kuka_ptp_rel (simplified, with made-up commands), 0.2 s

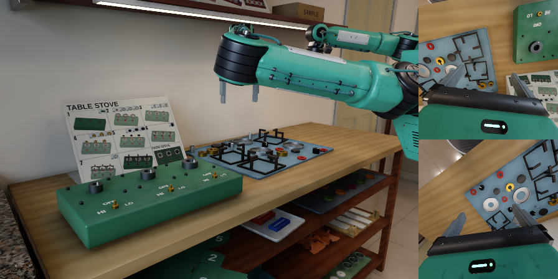R joints 109 4 -88 76 -73 98 -106, 574 92 290, -1 0 -100, 0 100 0, 110. L joints 139 77 -122 108 105 -102 30, 478 475 263, -1 0 -100, 0 100 0, 110. Torso joints 572. Base. Camera -454 941 381, 91 -35 -24, -36 -93 0

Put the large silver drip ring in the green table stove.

R: PTP_REL {A1 0.13, A2 -0.04, A3 0.06, A4 0.26, A5 0.04, A6 0.01, A7 0.31}
L: PTP_REL {A1 0.21, A2 0.35, A3 0.07, A4 0.24, A5 -0.07, A6 -0.20, A7 0.00}
SET_base({forward 39.8, left -11.4, turn_left -0.01})
